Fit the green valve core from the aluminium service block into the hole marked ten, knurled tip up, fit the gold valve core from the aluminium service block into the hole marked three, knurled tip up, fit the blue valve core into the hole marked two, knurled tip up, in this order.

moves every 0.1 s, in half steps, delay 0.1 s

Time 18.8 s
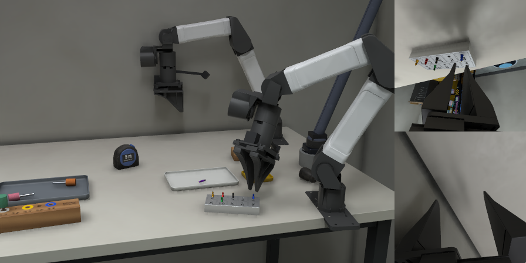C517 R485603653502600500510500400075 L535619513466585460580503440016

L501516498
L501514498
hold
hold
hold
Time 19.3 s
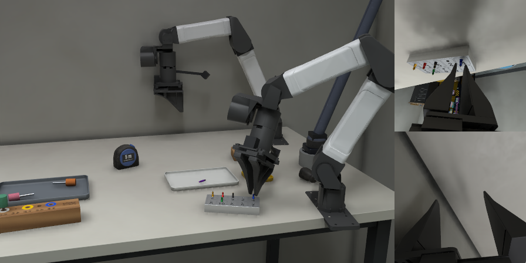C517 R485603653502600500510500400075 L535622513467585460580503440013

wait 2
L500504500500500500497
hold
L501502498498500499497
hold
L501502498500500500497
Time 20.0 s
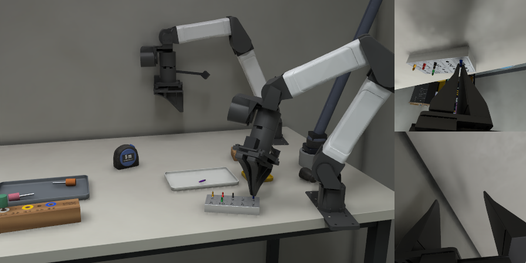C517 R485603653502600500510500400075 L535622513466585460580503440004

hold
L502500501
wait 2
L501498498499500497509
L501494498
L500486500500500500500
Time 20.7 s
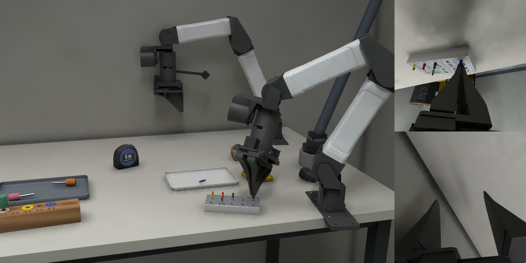C517 R485603653502600500510500400075 L535622513467585460580503440003

L500478500
L498476499499500502500
L497478501
hold
L500492500
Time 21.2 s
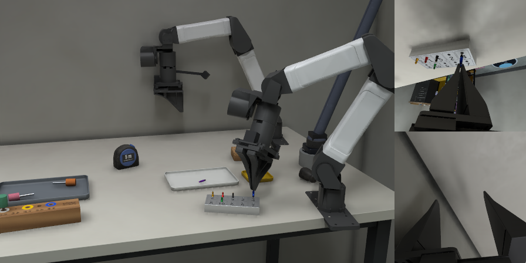C517 R485603653502600500510500400075 L535618513466585460580503440003

hold
hold
L487492500
L477488502
L467490504
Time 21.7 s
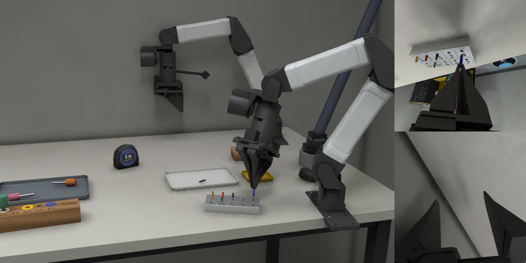C517 R485603653502600500510500400075 L534617513467585459580503440003

L465496503
L475508501
L491518500
hold
L500508500501500498500
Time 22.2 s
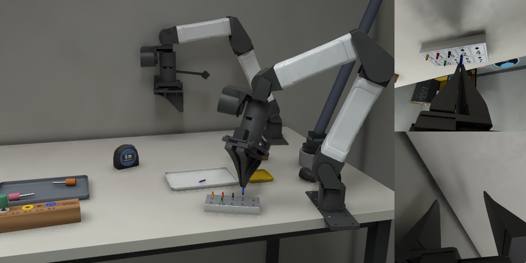C517 R485603653502600500510500400075 L529618513466585459580503440003

hold
hold
hold
L499502502
L501510503
L502518501
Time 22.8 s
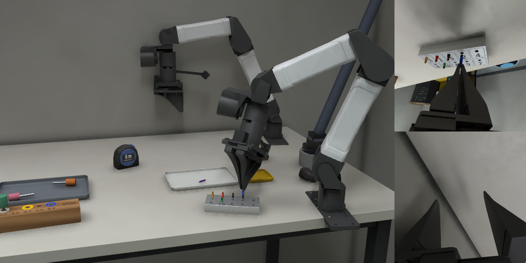C517 R485603653502600500510500400075 L529619514466585460580503440003

L502516501
hold
L500504500
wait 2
L502508501
L502514501
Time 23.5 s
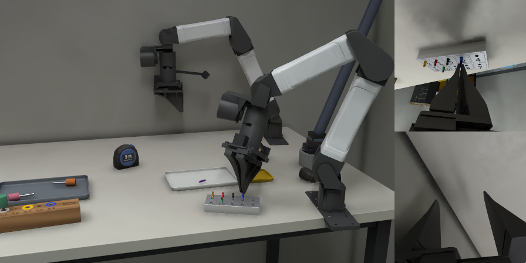C517 R485603653502600500510500400075 L529621513467585460580503440003

L501518503
L500518500
hold
hold
L500500500
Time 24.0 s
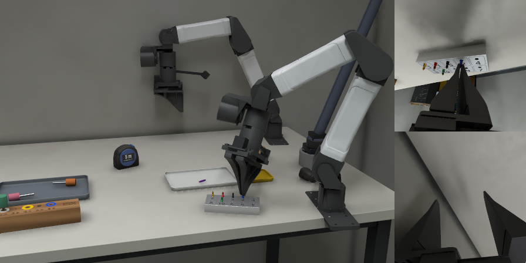C517 R485603653502600500510500400075 L529622513466585460580503440003

hold
hold
hold
L500500500500500500513
hold
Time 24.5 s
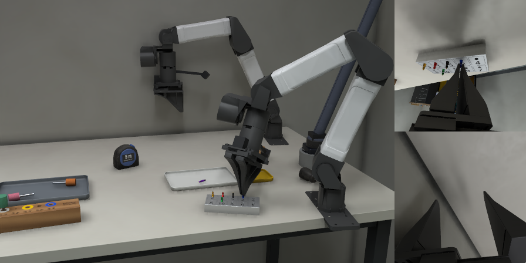C517 R485603653502600500510500400075 L529622513467585460580503440014

hold
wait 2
L499494502
L497486501
L497474501501500503500
L497462501
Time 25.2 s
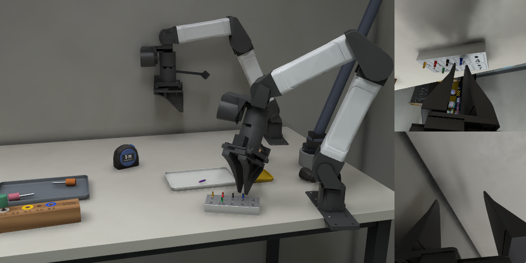C517 R485603653502600500510500400075 L529620514466585460580503440016

L489446495
L475432493500500500500
L461426488
L454430485
L456446486
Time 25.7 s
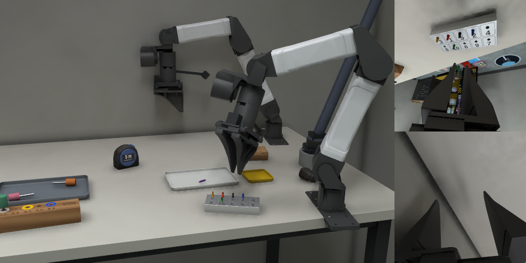C517 R485603653502600500510500400075 L522604511466585460580504440016

L463464489
L479482492
L493492497
hold
L500498500501500498500
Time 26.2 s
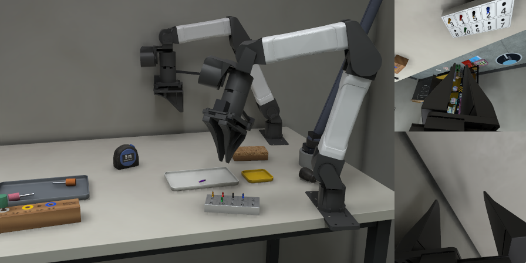C517 R485603653502600500510500400075 L517600510466585460580504440016

hold
hold
hold
hold
hold
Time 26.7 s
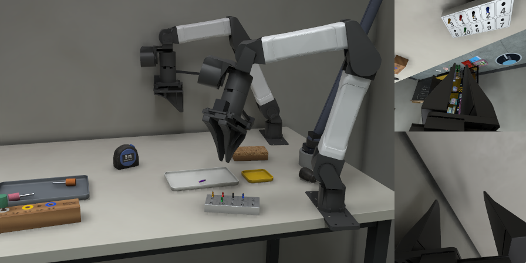C517 R485603653502600500510500400075 L517599510466585460580503440016

hold
hold
hold
hold
hold
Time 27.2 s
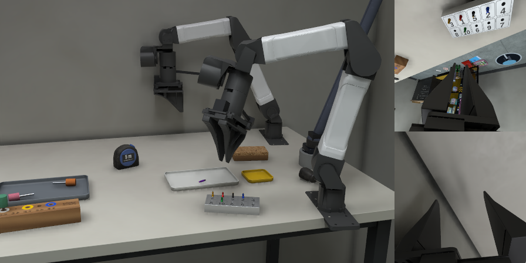C517 R485603653502600500510500400075 L517599510466585460580503440016

done
